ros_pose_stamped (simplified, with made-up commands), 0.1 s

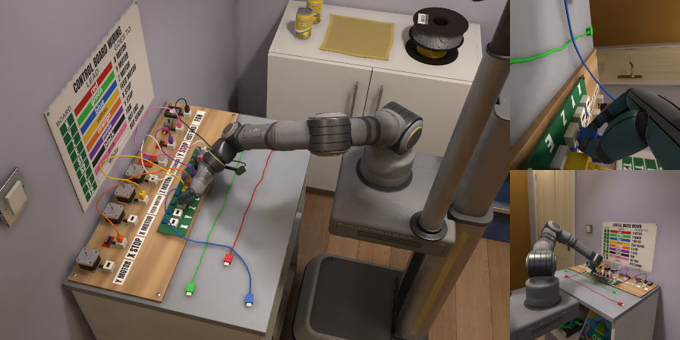R 561 201 906, 65 12 -75, 2 98 18, 3, tips 13 29 104, 13 52 106, 5 38 53. Base. Camera 163 991 1960, 17 -65 -74, -97 -25 0
pose: {position: {x: 0.5605, y: 0.2008, z: 0.9063}, orientation: {x: 0.040, y: 0.935, z: 0.080, w: 0.344}}
gripper: {position: 0.0034}
thumb: {thumb_x: 0.0125, thumb_y: 0.0287, thumb_z: 0.1038}
index: {index_x: 0.0130, index_y: 0.0518, index_z: 0.1060}
middle: {middle_x: 0.0055, middle_y: 0.0375, middle_z: 0.0530}
base: {forward: 0.0000, left: 0.0000, turn_left: 0.000}

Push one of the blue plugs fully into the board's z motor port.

pose: {position: {x: 0.5627, y: 0.2013, z: 0.8962}, orientation: {x: 0.038, y: 0.936, z: 0.079, w: 0.341}}
gripper: {position: 0.0000}
thumb: {thumb_x: 0.0195, thumb_y: 0.0499, thumb_z: 0.0949}
index: {index_x: 0.0174, index_y: 0.0270, index_z: 0.0951}
middle: {middle_x: 0.0054, middle_y: 0.0375, middle_z: 0.0535}
base: {forward: 0.0000, left: -0.0002, turn_left: 0.000}
